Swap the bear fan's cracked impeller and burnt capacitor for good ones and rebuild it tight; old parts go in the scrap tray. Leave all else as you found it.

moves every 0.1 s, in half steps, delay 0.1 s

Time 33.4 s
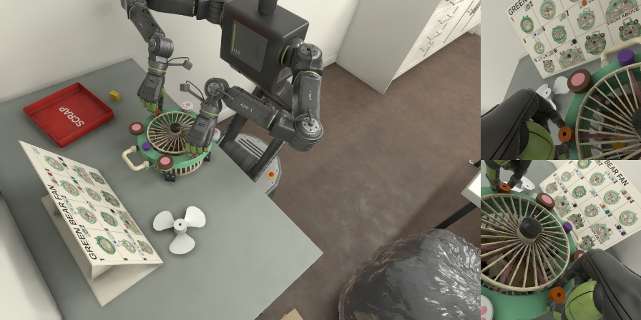C552 R450706456500600500471500404010t518529625i515565626m507544566r491540559l478540554e418652547 L488707413500600500541500591010t511471624i515434626m507456566r491460559l478460553e570670409

R502498499500594503500 L503498500498592501500
R502496499500594503500t497506500i500494500m499499507r500501507l500499506 L502498499498594501500t503496501i500505500m499500508r499499507l501501506
R502496499500592503500i500494500e535496415 L502498499501592502500
R501498502501576502500t498507500i500493500 L500496500500574503500t502495500i500506500l500500505
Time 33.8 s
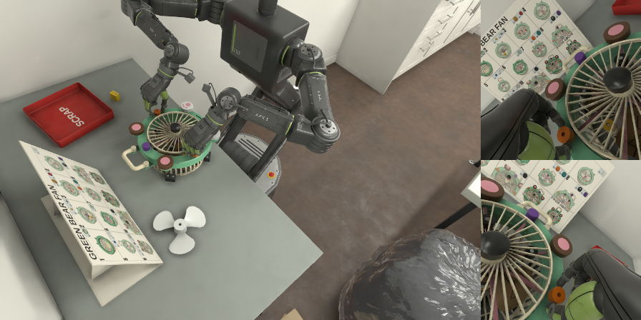C552 R450707456500600499420500440013t517527625i515567626m507544569r491539561l478539556e423650533 L488707413501600500588499548012t513472624i515433626m507457568r490460561l479461555e583669409

R500498503501510502500t501504499i501496499 L500496500500508503500t500497499i501504499
R500500503500444500500t503508497i501492497m500500499r499500499l501501498e478500547 L500498503500444500500t499492497i502508497m500500498r500500498l500500499
R498500507499414498500t503510497i501490497m500500497r500500497 L499498506500412500500t499491497i502509497m500500497r500500497l501500497
R499498506500404497500r500500497l501501497e469506582 L498496504500404500500t500491497i501510497m500500497e444494495
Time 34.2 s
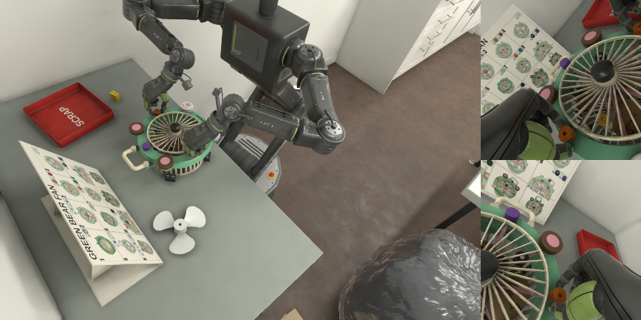C552 R450707455500600499414500449009t515530625i515564626m506543574r490540566l478539560e424650530 L488707413500600500592499539009t515470624i516435626m506456573r490459565l478461559e584669409

R501498504500404500500t499510497m500500497r500500497l501500497 L498496501500402500500t502492498m500500497r500500497l501499497
R501498502499412498500t499507498i501493498l500500499 L500496500500410500500t502494499i500507499
R500498503499446498500t499502499i500498499m500500501r500500501l500500501 L501496502499444498500t501497500i500502500m500500501r500500501l500500501
R498498501499488498500t500499500i500501500 L501496502499488498500t500501500i500498500
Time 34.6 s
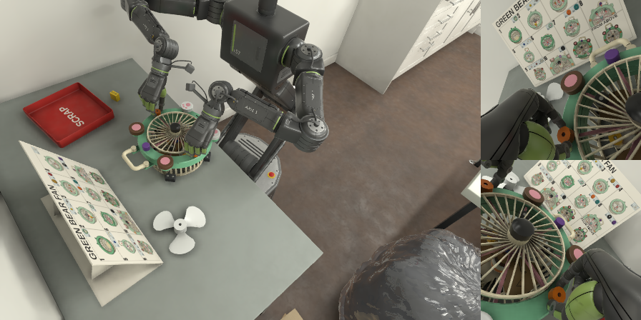C552 R450707456500600500466500406008t517530625i515564626m506544570r490540562l479539556e419652545 L487707413499600501546500589009t512470624i516436625m506456569r490460561l479460556e571669409

R501498502500538500500t500497500i500503500e506488478 L503498500499538498500t501502500i501497500
R503498500500576500500t499496500i500504500 L503498500500574500500e565494496
R504498499500592503500 L503498500500590500500
R502498499500594503500t497506500i500495500m500500502r500500503l500499502 L503498500500596500500t502494500i499505500m500500503r500500503l500500502
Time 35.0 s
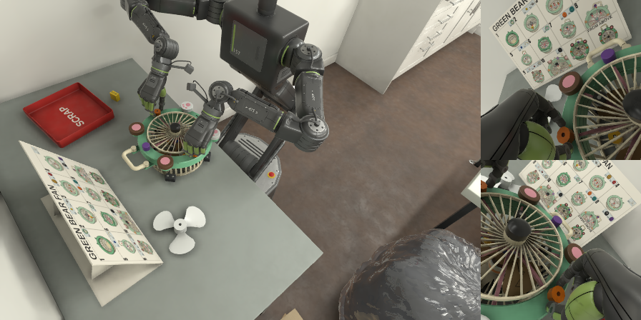C552 R449707456501600500448500414013t517527625i515567626m506544572r490540564l479540557e420651542 L487707413500600500562500578013t513472624i516433626m506456571r490460563l479461557e575669409

R502498499501594502500t498506500i500495500 L503498500500594500500t502494500
R500496500501584502500t498506500i500494500m500500502e534496426 L500496500500582503500i499506500
R501498502501524502500t501504499i500496499 L500496500500524503500t500497499i500505498
R501498504500454500500t502508498i501492498m500500498r500500498l500501499 L500498503501454502500t499492497i502508497m500500498r500500497l500500498
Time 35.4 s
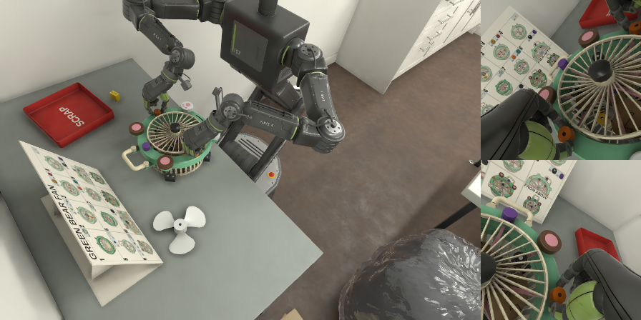C552 R450707455500600499406500465010t514529625i515565626m506543574r490540566l479539559e426650525 L488707413501600500597499523009t516470625i515435626m506456574r490460566l479461559e585669409

R499498506499416498500t503510497i502490497m500500497r500500497l501500497 L499498506500416500500t498491497i502509497m500500497l501500497e468494497
R499498506499406498500t501509497m500500497l501501497 L498496504500406500500t499490497i501510497m500500497r500500497
R500500503500404500500t499510497i501489497m500500497r500500497e474510581 L500496503500404500500t502491498m500500497r500500497l501499498
R501500502500406500500t499509498i501491498l500500498 L501496502500408500500t502492498i500508498l500500498
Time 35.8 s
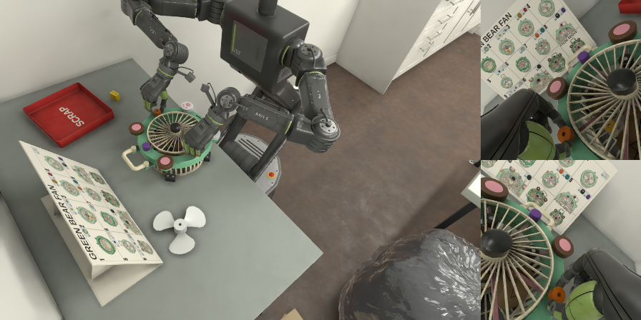C552 R450707456500600500434500425008t517530625i515564626m506544571r490540564l479539557e421651538 L488707413500600500575500566008t513469624i516436625m506456571r490460563l479461557e579669409

R501498502499438498500t499504499i500497499m500500499r500500499l500499500 L501496502500438500500t501497499i501503499m500500499r500500499l500500499
R500498503499480498500t500499500i500501500m500500502r500500502l500499501 L501496502499478498500t500501500i501499500m500500502r500500502l500501501
R501498502500528500500t500498500i500503500r500500502 L501498502499528498500t500503500i501497500m500500502r500500502e525492496
R503498500500570500500t499496500i500505500 L501498502500570500500i500497500
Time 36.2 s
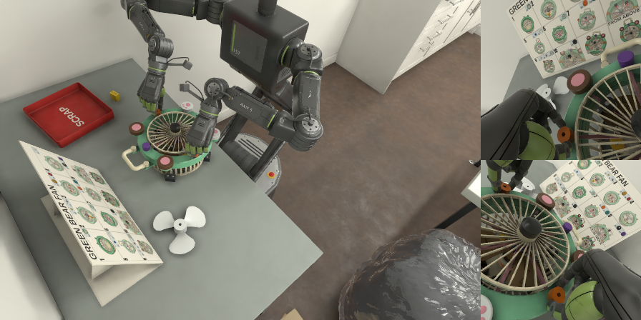C552 R449706456500600500473499404010t517529625i515564626m507544570r491540563l479539556e418652547 L487707413500600500539500592010t513470624i516435625m506456570r490460562l479461556e569669409

R504498499500590500500t500497500e519488430 L503498500500590500500
R503498498501592502500t498505500i500495500m500500503r499500502l500500503 L504498499500594500500t502496500i499503500m500501503r500500503l500500503
R500496500500594503500i500494500e536490412 L503496500500594500500t502495500i499504500
R500496500500590503500t498506500i500493500r500500502 L501498502501590502500t502495500i499505500m500500502
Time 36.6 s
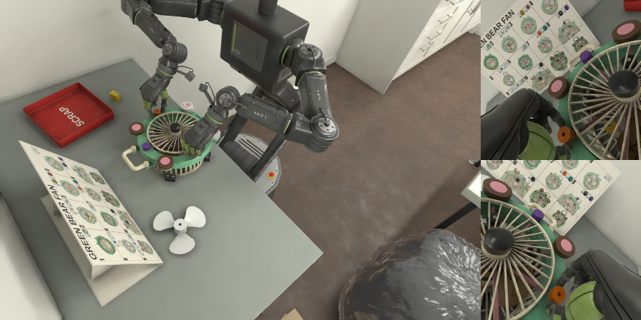C552 R450707456501600500425500434013t517527625i515568626m507544572r490540564l479539558e422650534 L488707413501600500583499555012t513472624i516433626m506456572r490460564l479461557e582668409

R501498502501536502500t500503499i500495499 L500498503500538503500t501498499i500503499
R501500502502466499500t502508497i501492497m500500498r500500498l500501498 L500498503500466503500t500494498i501507498m500500498r500500498l500500499
R499500506502422499500t503510497i502490497m500500497r500500497l501500497e472498565 L499498506500422500500t499492497i501508497m500500497r500500497l501500497
R499498506499406498500m500500497r500500497l501501497 L498498504500406500500i501508498m500500497r500500497
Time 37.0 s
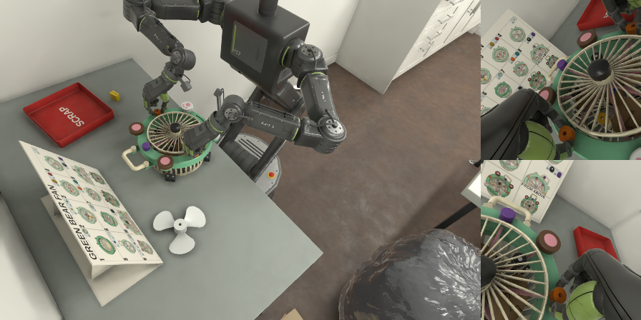C552 R450707455500600500411500455009t515530625i515564626m507544574r490540566l479539559e425650528 L488707413500600500594500533009t515470624i515435625m506456574r490460566l478461559e585668409

R501498504499404498500m500500497r500500497l501501497 L500498503500404500500t501492498i501508498m500500497r500500497l501499497e433496498
R501500504499404498500l500500498 L500498503500404500500
R501498502499430498500t499505499i500495499m500500499r500500499l500499500 L500496503500430500500t501497499i501504499m500500499r500500499
Rt500499500i499500500m500500502r500500502l500500501 Lt500501500i500499500m500500502r500500502l500501501
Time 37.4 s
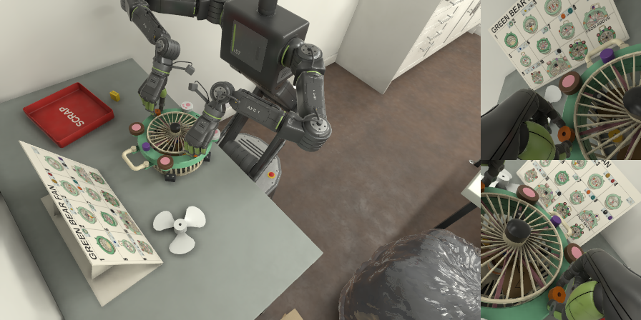C552 R450706456500600500462500408008t517530624i516564626m507544570r490540562l479540555e419652545 L488707413500600500550500587008t513469624i515436625m507456570r490460562l479460555e572668409

R501498502500520500500t500497500i500502500m500500502r500500502l500500502e503496488 L501498502502520499500t501502500i500497500m500500502r500500502
R501498502500562500500t499496500i500504500 L503498500500562500500
R502498499498586501500e519486433 L503498500500586500500l500500501e570496496
R504498499500594503500t498501500i500500499m499500502r500500503l500500502 L503498500500594500500t502500501i499500500m500500503r500500502l500500502
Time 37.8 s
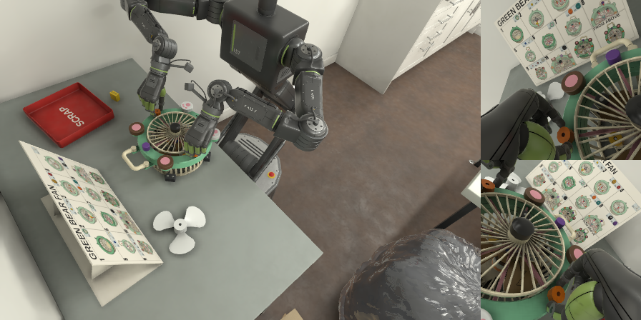C552 R449706456500600500454500411013t517527625i515566626m507544572r490540563l479539557e419652543 L487707413500600500557500582012t513472624i515433625m507456572r490460563l479461556e574668409

R502496499501594502500t498507500i500493500 L503496500500594500500t502496501i500504500r500500503l500500503
R500498500501592502500i500494500e538496415 L500498500500590503500
R501498502501550502500t500503500i500497500m500500501 L498498501500550503500t500495500i500501500
R502498503501478502500t502505498i501496498r500500499 L501498502501478502500t500496498i500503499m499500499
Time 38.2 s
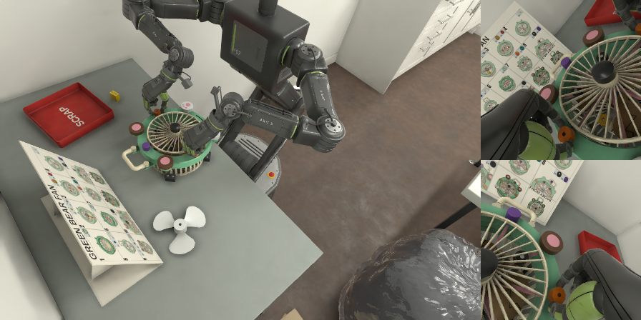C552 R450706455501600499408500461010t514529625i515564626m506544574r490540566l478539559e425650526 L488707413501600500596499527010t515471625i515435626m507457574r490460566l479461559e585668409

R499498506500428500500t503509497i502491497m500500497r500500497l501500498 L501496504500428500500t500491497i501507498m500500497r500500497l500499498
R499498506499408498500e467504581 L496496505500408500500i501509498l501500497e454492495
R500498503500404497500t500509498r500500497l501501497 L498498504500404500500m500500497r500500497l501499497
R501498502500404497500t499509498i501491498m500500497r500500497 L498496501500404500500m500500497r500500497l501499497
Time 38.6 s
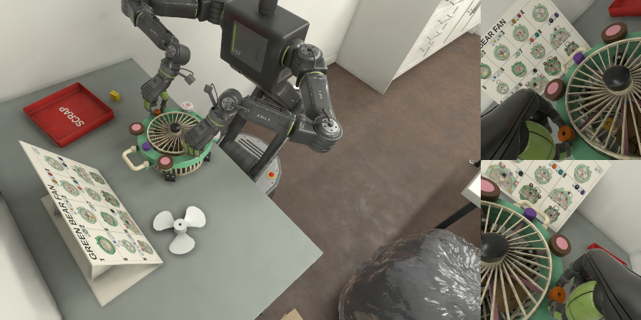C552 R450707456500600500429500430009t517530624i516564625m506544572r490540564l479539558e422650536 L488707413500600500579500561008t514469624i515435625m507456572r490460564l479461558e581668409

R501498502499424498500t499505499i500495499m500500499r500500499l500500499 L500496503500424500500t501495499i500504499m500500499r500500499l500500499
R500498503497462500500t500501500i500499500m500500501r500500501l500499501e495502526 L500496503499462498500t500499500i500500499m500500501r500500501l500501501
R501498502499508498500t500498500i500502500r500500502 L501498502499508498500t500502500i500498500m500500502
R501498502500554500500t500497500i500504500 L503498500502554499500t501503500i500497500e548496496
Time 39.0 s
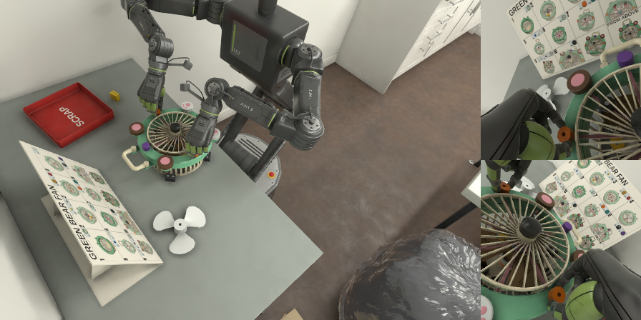C552 R450706456499600500474500403009t517530625i516564626m506544570r490540562l479539556e418652547 L487707413500600500538500592010t513470624i515435625m507456570r490460562l479461556e569668409

R502498499500584500500l500500501 L503498500502584499500l500500501
R503498498500594503500 L503498500500594500500t501502500i500499500r500500501
R502498499500594503500t498506500i499494500m500500503r500500502l500500502e531490416 L503500500498594501500t501494500i500504500m500500503r500500503l500500503
R500496500501592502500i499494500l500500502 L502498499500592503500t501494500l500500502
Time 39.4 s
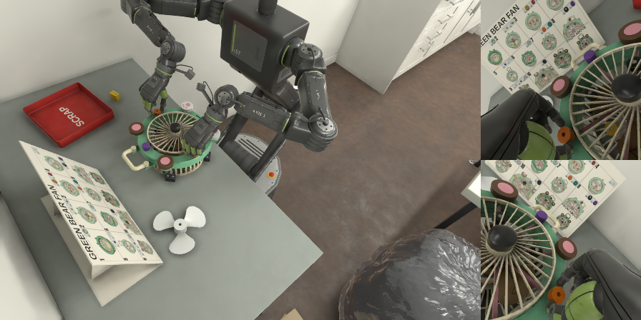C552 R450707456500600499429500430014t517527625i516568626m506544572r490540564l479539557e421651536 L488707413501600500580499560014t514473624i515432625m507456572r490460564l479461557e581668409

R501496502501564502500t499506500i500494500m500500502 L501496502501564502500i500504500e524496502
R501498502501494502500t501504499i501496499 L500496503501492502500t500498499m499500500
R501500504500436500500t502508497i501491497m500500498r500500499l500500499 L498498504500434500500t500494498i501507498m500500498r500499498l500500499
R499500506499410498500t503510497i502489497m500500497r500500497l501500497e468504577 L498498507500410500500t500491497i501509497m500500497r500500497l501500497
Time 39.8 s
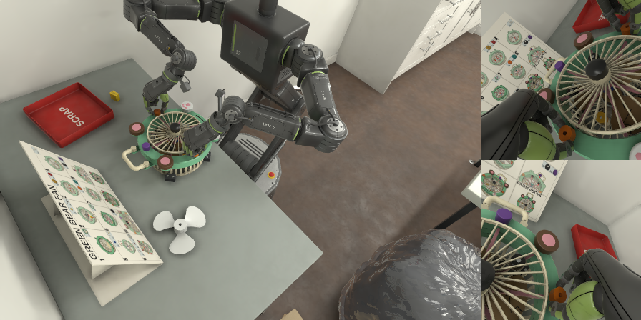C552 R450706455500600500408500460009t514530625i515565626m506544574r490540566l479539559e425650526 L488707413500600500596500528009t515470625i515434626m506456575r490460566l479461559e586667409

R499498506499404498500t501510497m500500497 L498496504500406500500m500500497
R501498504500402497500t499510497m500500497r500500497l501501497 L500496503500404500500t503491498m500500497r500500497l501499497
R501498502499416498500m500500497r500500497 L500496503500416500500m500500497r500500497e427498503
R501498502497452500500i501490497m500500497l500500498 L500496503499452498500m500500497r500500497l500500498
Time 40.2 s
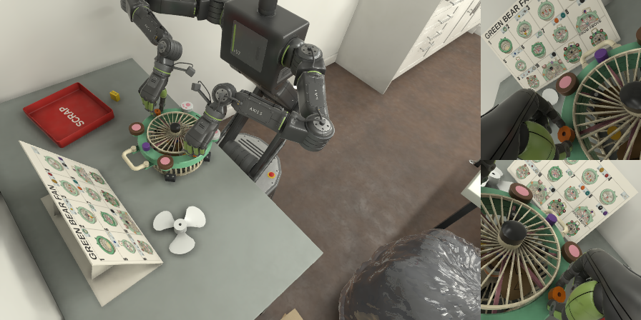C552 R450706456500600500455500411008t517530625i516564626m506544571r491540562l479539556e419652543 L488707413500600500557500582008t513469624i515435625m506456571r490460563l479461556e574667409

Rm500500497r500500497l500500498 L501496502499484498500m500500497r500500497l500500498
R500498500
Rm500500497r499501497l500501498 Lm500500497r500499497l500499498
Rt500507498i501494498m500500498r500500499l500500499 Lt501494499i501505499m500500498r500500499l500500499
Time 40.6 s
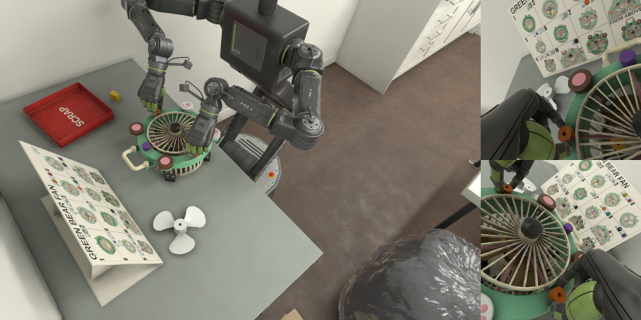C552 R450706456500600499475499403009t516530624i515563626m506544567r491540559l479540554e418653547 L488707413500600500537500593008t514469624i515435625m507456567r491460559l479460554e569667409

R500498503t500502500i500499500m500500501r500500501l500500501 L498496501500502500500t500499500i500501500m500500501r500500501l500500501
R500498503500514500500t500499500i500502500 L498496501500514500500t500502500i500498500
R500498503500548500500t500497500i500504500e508490468 L501498502500548500500t500503500i500497500
R501498502501580502500t500496500i500504500 L503500500500580500500
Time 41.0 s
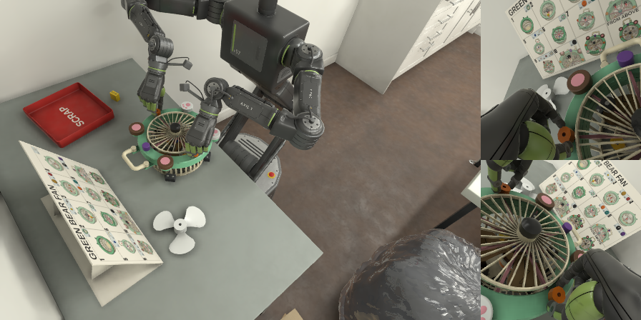C552 R449706456500600499471499404010t517529625i515565626m506544567r491540559l479540554e418653547 L487707413500600500541500591011t513471625i515435625m507456567r491460559l479460554e569667409

R504496499501592502500 L504498499500592500500i499500500e574496498
R504496499501592502500t498506500i500494500m500499507r500500507l500499506 L503498500500592500500t501494500i500504500m500500507r499500506l500501505
R503498500501592502500i500494500e535492415 L501498502500592503500
R501498502500574503500t499507500i500493500 L501496502500574503500t501494500i500505500
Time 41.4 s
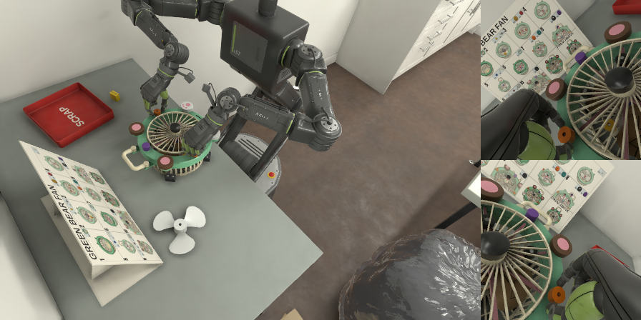C552 R450706456501600499420500440014t516527625i515567626m506544569r491540561l479540555e423651533 L488707413501600500587499549012t514472625i515433625m507456569r490460561l479460555e583667409

R500498503501510502500t500503499i500496499 L500496500500508503500t500497499i500502500
R500500503502444499500t502507498i501492498m500500499r499500499l501500499 L500500503500444500500t500493497i501506498m500500498r500500499l501500499
R499498506499412498500t503510497i502489496m500500497r500500497l501500497e467500578 L499498506502412499500t499490497i501509497m500500497r500500497l501500497
R499498506499404498500t501510497r500500497 L498498504500406500500m500500497
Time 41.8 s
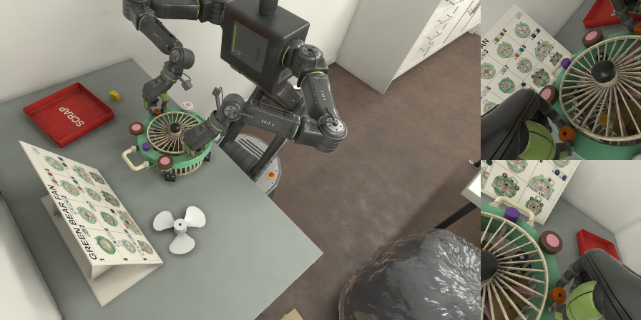C552 R450706455500600500414500449009t515529625i515564626m507543574r490540566l479539560e424650530 L488707413500600500592500540009t515470625i515435626m507456574r490460565l479461559e585667409

R501500504500404500500t500511497i502489497m500500497r500500497l501500497 L500498503500406500500t502491498m500500497r500500497l501500497
R500498503499410498500t499508498i501492498 L500498503500410500500t502493498i501507498
R500498503499444498500t499503500i500497500m500500501r500500501l500500501 L501498502499444498500t501498500i500502500m500500501r500500501l500500501
R500498503499490498500t500499500i500501500e499496508 L501498502499488498500t500501500i500499500
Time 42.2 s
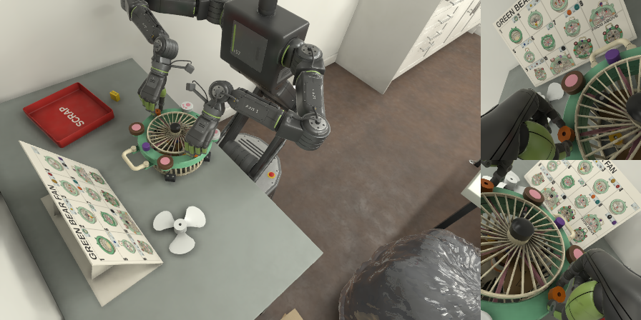C552 R450706456500600500467500406008t517530625i516564626m507543570r490540562l479539556e419652546 L488707413499600501545500589008t513469624i515435625m507456570r490460562l479461555e571667409

R501498502500538500500t500497500i500503500 L501498502499538498500t500503500i500496500
R503498500501574502500t500495500i500504500 L501498502500576500500e565494496
R504498499500592503500t500496500i500503500 L503498500500592500500i500498500
R503496498500596503500t498507500i500493500m500500502r500500502l500500502 L504496499500594500500t502494500i500504500m499501503r500500503l500500503
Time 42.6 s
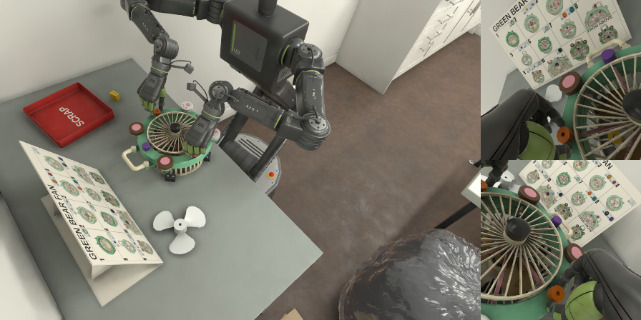C552 R449706456500600500449500414013t517527625i515567626m507543572r490540564l479539558e420651542 L487707413500600500563500578013t513472624i515432625m507456572r490460563l479461557e576666409

R502496499498592501500t498507499i500493499e535492415 L503498500500592500500
R501498502501584502500t498507499i500492499 L500496500500584503500t502494500i500505500
R501498502501522502500t501505498 L498498501500522503500t501497499i501503499e507518502
R501498502500450500500t502509497i501490497m500500498r500501498l500500498 L500498503501450502500t499493497i501506498m500500498r500499498l501500498
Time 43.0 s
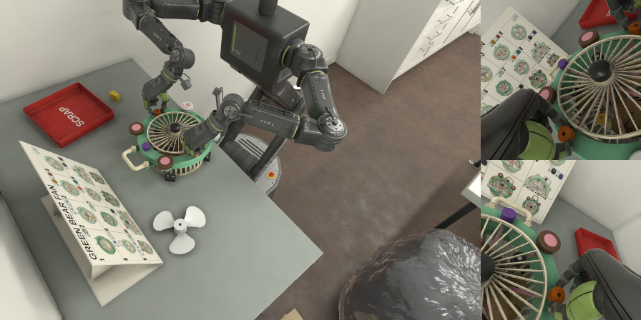C552 R449706456500600499406500465009t514529625i515564626m507543574r490540566l479539559e426650525 L488707413501600500597499522009t515470625i515434626m506457574r490460566l478461560e586667409

R499498506499412498500t503510497i502488496m500500497r500500497l501500497 L499498506502414499500t499491497i501508498m500500497r500500497
R499500506500404497500i502489497m500500497e469506584 L498498504500404500500m500500497r500500497l501500497
R501500504500404497500m500500497r500500497l501501497 L500498503500402500500t502492498m500500497r500500497l501500497
R502498503499408498500t499508498i501492498l500500498 L500498503500408500500t502493498i500506498e421490502
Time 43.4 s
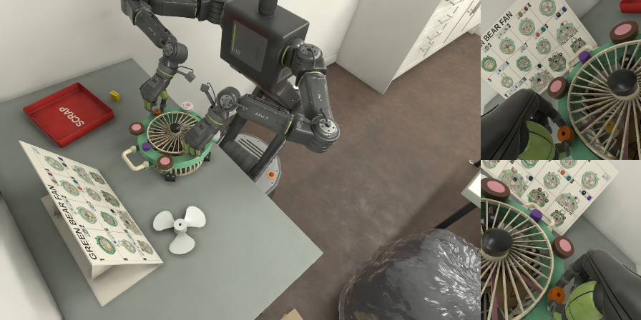C552 R449706456500600500436500423009t517530624i515563626m507544571r491540563l479539557e421651538 L488707413500600500574500567008t513469624i516435625m506457572r490460564l479461558e579669409

R500498503497442500500t499503499i500497499m499500500r499500500l500499500 L501498502499442498500t501497499i500502499m500501500r500500501l500500501
R500500503499484498500t500499500i500501500m500500502r500500502l500500502 L501496502499484498500t500501500i500499500m500500502
R501500502500534500500t500497500i500503500l500500502 L503498500499534498500t500503500i500497500
R503498500501572502500t499496500i500503500 L503498500500572500500
